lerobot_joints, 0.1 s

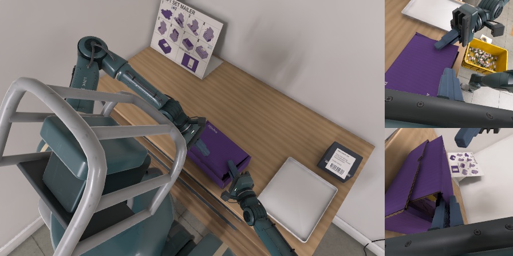R joints 45 55 -89 112 73 13 -97, 421 -51 951, 49 85 -17, 29 2 96, 6. L joints 107 43 -126 126 88 -21 -3, 373 33 1016, 12 -66 -74, -99 -16 -1, 0. Torso joints 471. Base. Camera 46 -220 1811, 39 38 -84, 68 -74 -2
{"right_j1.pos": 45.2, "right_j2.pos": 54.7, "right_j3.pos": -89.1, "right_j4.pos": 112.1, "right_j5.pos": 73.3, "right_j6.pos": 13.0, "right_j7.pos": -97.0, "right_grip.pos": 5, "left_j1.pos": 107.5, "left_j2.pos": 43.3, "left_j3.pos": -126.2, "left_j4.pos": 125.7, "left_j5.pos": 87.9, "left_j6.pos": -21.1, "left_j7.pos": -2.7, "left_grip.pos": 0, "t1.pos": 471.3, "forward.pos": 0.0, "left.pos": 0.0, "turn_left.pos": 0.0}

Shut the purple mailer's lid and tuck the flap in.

{"right_j1.pos": 45.5, "right_j2.pos": 54.6, "right_j3.pos": -89.7, "right_j4.pos": 111.9, "right_j5.pos": 72.9, "right_j6.pos": 12.8, "right_j7.pos": -96.4, "right_grip.pos": 0, "left_j1.pos": 99.4, "left_j2.pos": 45.8, "left_j3.pos": -117.7, "left_j4.pos": 117.3, "left_j5.pos": 108.0, "left_j6.pos": -29.2, "left_j7.pos": -32.1, "left_grip.pos": 0, "t1.pos": 472.3, "forward.pos": -0.1, "left.pos": 0.2, "turn_left.pos": 0.0}
